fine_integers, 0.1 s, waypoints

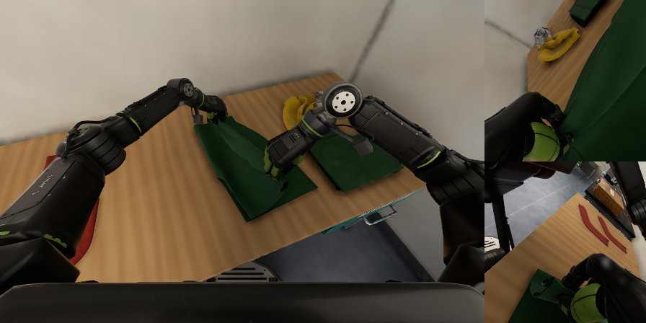R 354 -105 968, 0 0 -100, -39 92 0, 0, tips 16 44 122, 20 59 125, 4 59 125, -13 54 122, -28 56 110. L 671 102 866, 22 9 -97, -40 92 -1, 0, tips 16 -44 122, 20 -60 125, 4 -58 125, -12 -55 122, -28 -56 109. Base. Head 0 54. Camera 97 -1 1388, 58 0 -81, 0 -100 0
35420,-10498,96801,-6167,30758,-15,0,1625,4425,12166,2039,5931,12512,415,5860,12511,-1262,5374,12206,-2809,5569,10951,67104,10231,86614,-5999,28450,631,38,1629,-4371,12167,2007,-5986,12513,445,-5833,12490,-1249,-5451,12182,-2792,-5589,10945,0,0,0,-14,9483

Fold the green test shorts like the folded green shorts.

36532,-13084,94804,-6156,30736,20,0,1818,6623,11054,1990,4304,11880,477,5032,12141,-1253,5310,12180,-2792,5628,10944,67277,9709,85916,-6024,28595,592,35,1855,-6482,11128,1979,-4369,11899,482,-5045,12139,-1245,-5414,12167,-2780,-5680,10947,-5,8,2,-14,9374
